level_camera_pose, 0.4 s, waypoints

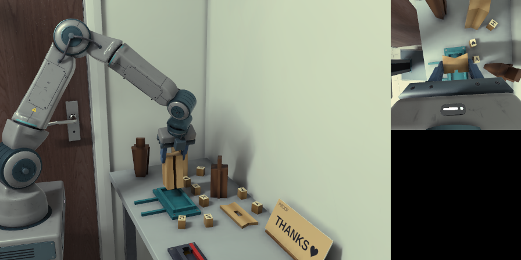R -66 554 1330, -14 91 40, 93 -1 36, 56. Camera 703, 0 33 95, 100 -1 0
R483639582486591540593499536056

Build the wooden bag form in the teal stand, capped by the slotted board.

R483641582485591539593499538043
